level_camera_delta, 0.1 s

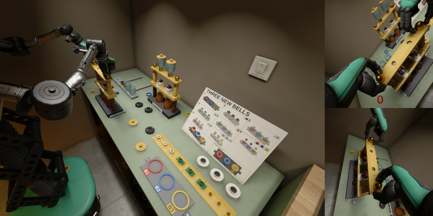R -302 394 773, 1 100 -2, -6 2 100, 30, tips 14 26 124, 24 71 125, 7 70 125, -10 41 59, -22 40 54. L -442 392 958, 0 100 1, -96 0 -28, 32, tips 15 -23 125, 24 -71 126, 6 -71 125, -9 -40 61, -21 -39 55. Base. Camera 1443, 3 62 78, 100 -4 0

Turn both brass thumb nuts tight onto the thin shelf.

R500500500501443501502t501497500i500500500m500500500r500500504l500500503 L501500500500445499501t500500500i500500500m500500500r500500502l501500503 B500500500
